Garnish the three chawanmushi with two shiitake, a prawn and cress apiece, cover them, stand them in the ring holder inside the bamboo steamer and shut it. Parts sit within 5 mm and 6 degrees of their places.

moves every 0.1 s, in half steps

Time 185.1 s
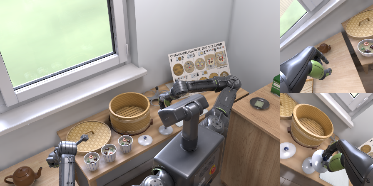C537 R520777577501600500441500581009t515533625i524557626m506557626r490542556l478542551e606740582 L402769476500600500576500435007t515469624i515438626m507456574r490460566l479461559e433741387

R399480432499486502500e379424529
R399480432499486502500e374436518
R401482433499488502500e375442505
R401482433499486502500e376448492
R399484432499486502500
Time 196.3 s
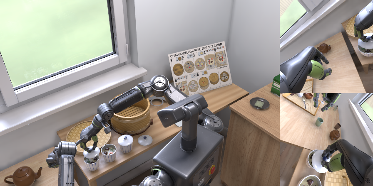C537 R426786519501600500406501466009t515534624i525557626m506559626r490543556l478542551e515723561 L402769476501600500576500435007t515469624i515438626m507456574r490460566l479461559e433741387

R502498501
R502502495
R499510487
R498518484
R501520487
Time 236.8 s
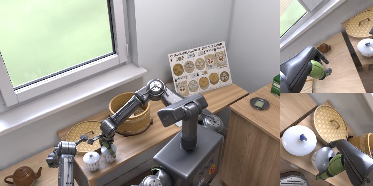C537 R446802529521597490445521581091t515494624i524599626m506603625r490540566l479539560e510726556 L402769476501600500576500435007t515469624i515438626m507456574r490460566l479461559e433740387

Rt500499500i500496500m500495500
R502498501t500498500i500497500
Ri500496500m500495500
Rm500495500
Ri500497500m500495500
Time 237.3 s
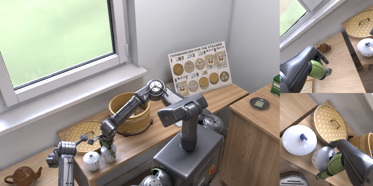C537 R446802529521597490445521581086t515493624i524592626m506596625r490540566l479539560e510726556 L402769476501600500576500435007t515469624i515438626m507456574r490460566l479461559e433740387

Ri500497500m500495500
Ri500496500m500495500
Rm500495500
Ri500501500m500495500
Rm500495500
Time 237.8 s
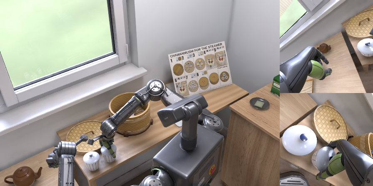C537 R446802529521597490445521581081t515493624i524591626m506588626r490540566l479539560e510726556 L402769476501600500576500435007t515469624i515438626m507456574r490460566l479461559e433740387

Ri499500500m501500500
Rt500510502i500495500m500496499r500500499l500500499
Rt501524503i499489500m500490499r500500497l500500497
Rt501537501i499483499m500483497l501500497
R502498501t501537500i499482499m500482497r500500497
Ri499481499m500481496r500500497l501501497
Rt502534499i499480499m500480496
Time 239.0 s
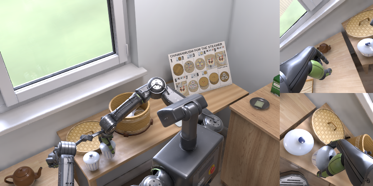C537 R446793529521597490445521581073t515500625i524589626m506588625r490541558l479540553e512722556 L402769476501600500576500435007t515469624i515438626m507456574r490460566l479461559e433740387

R505378504500496500500e523446488
R508380510500488500500r500501499l500501499e529446493
R518392528500472500500e543460517
R529408548500454500500e558474542
R536436560500444500500r499501499l500501499e565492556
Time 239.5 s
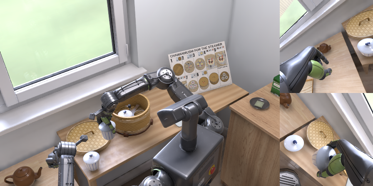C537 R449763535523597495430521568073t515500625i524589626m506588625r490542557l478541552e523710560 L402769476501600500576500435007t515469624i515438626m507456574r490460566l479461559e433741387

R537462563500440500500e566508563
R537482563500436500500e565524565
R538492561499436502500e563532559
R540498562500438500500e563538555
R539498564500438500500e557540548
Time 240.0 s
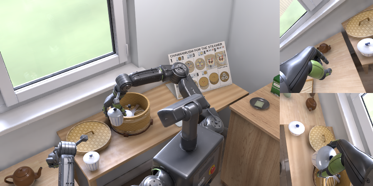C537 R459759553522597508404521517073t515500625i524589626m506588625r490542556l478542551e542716577 L402769476501600500576500435007t515469624i515438626m507456574r490460566l479461559e433741387

R540500562500438500500e552542541
R541500565500436500500e551540534
R541500565499436502500e544540529
R539498564499438502500e534536522
R542500563502438501500e526532516
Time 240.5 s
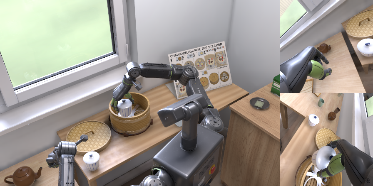C537 R469760571514597519411520460073t515500625i524589626m506588625r490542556l478542551e555727586 L402769476501600500576500435007t515469624i515438626m507456574r490460566l479461559e433741387

R542500563502436501500e517528512
R541500565500436500500e509524509
R539500564500436500500e500518504
R539502564502436501500e495514502
R539502564502438501500e485510500
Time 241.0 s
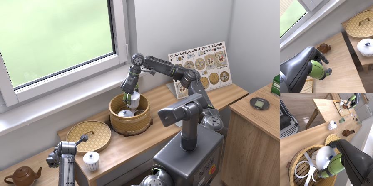C537 R480761590500597524450520416073t515500625i524589626m506588625r490542556l478542551e557734588 L402769476501600500576500435007t515469624i515438626m507456574r490460566l479461559e433741387

R538504561500440500500e482508496
R536512556500444500500e477504496
R527524538502460501500
R513532519503478499500
R506520507t502532500i497479499r500501500
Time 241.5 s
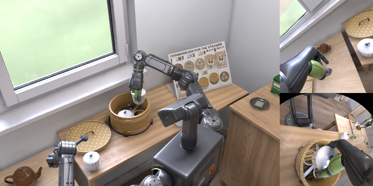C537 R487767602490597521489520403073t515500625i524589626m506588625r490542556l478542551e554737588 L402769476501600500576500435007t515469624i515438626m507456574r490460566l479461559e433741387

hold
R503496497
hold
R503496499
hold
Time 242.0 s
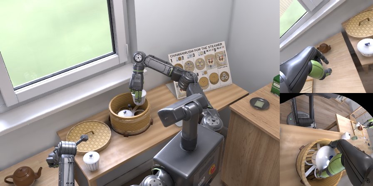C537 R487768603490597522489521403074t516500625i523589626m506587625r490543556l478542551e555737588 L402769476501600500576500435007t515469624i515438626m507456574r490460566l479461559e433741387

R501496498500498500500
R502504496
R501516492500498500500
R501534492
R502550496
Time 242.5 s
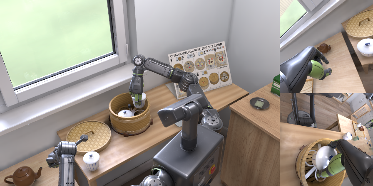C537 R487774601490597521491521403074t516499625i523589626m506587625r490543556l478542551e555740589 L402769476501600500576500435007t515469624i515438626m507456574r490460566l479461559e433741387

R503560499t500532500i499480499m500481497
R503564499e511526505
R503558499e512522503
R503544499e505518502
R501532498
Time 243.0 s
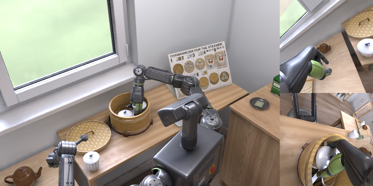C537 R487790602490597521491520403073t515500625i524589626m506587626r490543556l478542551e558747590 L402769476501600500576500435007t515469624i515438626m507456574r490460566l479461559e433740387

R501528498
R501518498
hold
hold
hold
R503496499
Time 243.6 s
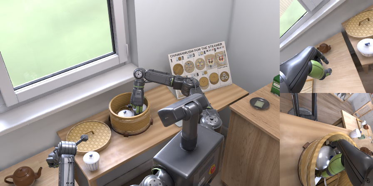C537 R487794601490597521491520403073t515500625i524589626m506587626r490543556l478542551e558749590 L402769476501600500576500435007t515469624i515438626m507456574r490460566l479461559e433741387

hold
R503496497
R502496496
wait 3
R503498499
R503502499
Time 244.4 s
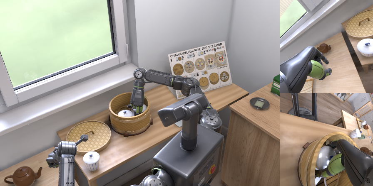C537 R487794601490597521491520403073t515500625i524589626m506587626r490543556l478542551e559749590 L402769476501600500576500435007t515469624i515438626m507456574r490460566l479461559e433741387

R504506500
R503496499
hold
hold
hold
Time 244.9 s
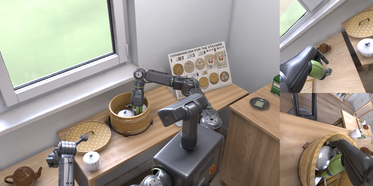C537 R487794601490597521491520402074t515499625i524589626m506587626r490543556l478542551e559749590 L402769476501600500576500435007t515469624i515438626m507456574r490460566l479461559e433741387

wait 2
R503498499t500519501i499488500m501488498
Rt500503500i500498500m500498500
Rt500498500i500502500m500502500
Rt500497500i500504500m500504500
Rt500494499i500510500m500511500r500499501l500499501
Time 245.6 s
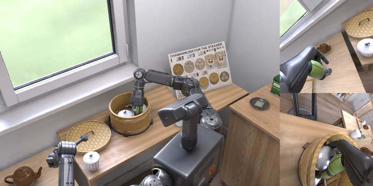C537 R487794601490597521491520403080t514495625i524591626m506590626r490543556l478542551e559749590 L402769476501600500576500435007t515469624i515438626m507456574r490460566l479461559e433741387

Rt501493498i500511499m500516499r500499502l500500503
Rt501493498i500508499m500512499r500498506l500499504
Rt500497499i500504499m500505499r500499504l501498506
Rt500501501i500502500r501497504
Rr500498503l501500502
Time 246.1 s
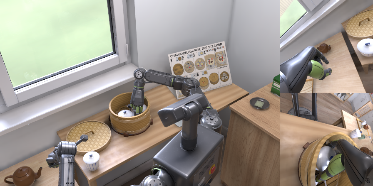C537 R487794601490597521491520403096t515489623i524603625m506604625r490540561l478540557e559749590 L402769476501600500576500435007t515469624i515438626m507456574r490460566l479461559e433741387

Rr500499503l501500502
hold
R503490499
R503468499r500501501l500499501
R501440498r500501501
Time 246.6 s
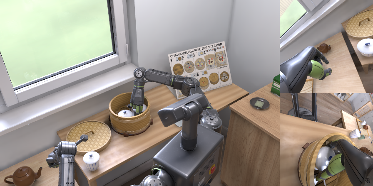C537 R487791601490597521491520403096t515491624i524603625m506604625r490539565l479539559e559748590 L402769476501600500576500435007t515469624i515438626m507456574r490460566l479461559e433741387

R501414498r500501501
R492402488t500497499i500503499m500503500r500500501
R476414461500506500500r500500501e474456490
R457440435500512500500e472466489
R443472417500516500500e467482490
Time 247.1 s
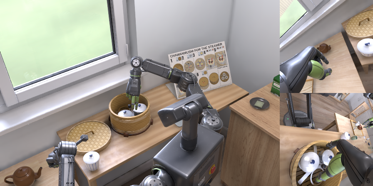C537 R481770593491597522486520403096t515488623i524606624m506606625r490540566l478539560e553738588 L402769476501600500576500435007t515469624i515438626m507456574r490460566l479461559e433741387

R435494410500516500500
R434504407500516500500
R434504407500516500500
R437502406500516500500e451490478
R435502405499516502500e446486474
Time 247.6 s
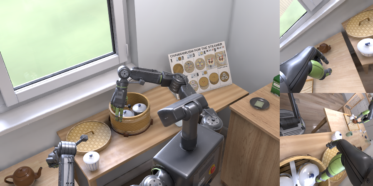C537 R463770568495597524471521407096t515488623i524606624m506607625r490540566l478539560e540736583 L402769476501600500576500435007t515469624i515438626m507456574r490460566l479461559e433741387

R434502407499516502500e440492468
R436502408499516502500e438490463
R436502408502518501500
R436502408502518501500
R437502406499516502500
